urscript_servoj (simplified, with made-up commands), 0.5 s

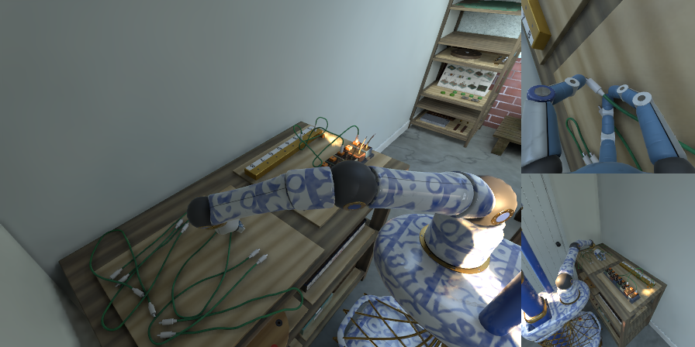R joints -54 68 -23 50 -15 76 -69, 577 305 874, 28 -55 -79, -35 70 -62, 26, tips 0 -45 147, 8 5 147, -7 4 147. Torso joints 522. Base. Camera 96 661 1537, 55 -55 -63, -72 -69 -3
servoj([-0.9451, 1.1937, -0.4082, 0.8664, -0.2650, 1.3231, -1.1966])
rq_move(209)
set_thumb([0.000, -0.045, 0.147])
set_index([0.008, 0.005, 0.147])
set_middle([-0.007, 0.004, 0.147])
set_torso([0.522])
set_base([0.000, 0.000, 0.0000])

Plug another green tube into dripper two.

servoj([-0.9929, 1.3019, -0.4683, 0.7468, -0.3377, 1.4334, -1.1442])
rq_move(211)
set_index([0.007, 0.004, 0.147])
